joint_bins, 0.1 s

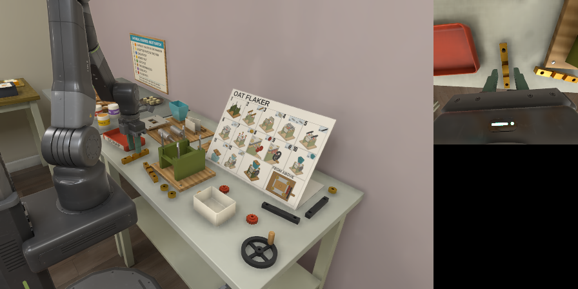R joints -44 25 126 0 30 35, 299 142 907, 0 0 -100, 16 -99 0, 34. Torso joints 477. Base. Camera -84 -776 1431, 59 66 -47, 76 -66 2

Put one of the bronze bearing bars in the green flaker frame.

128 129 128 128 127 129 80 128 128 128 128
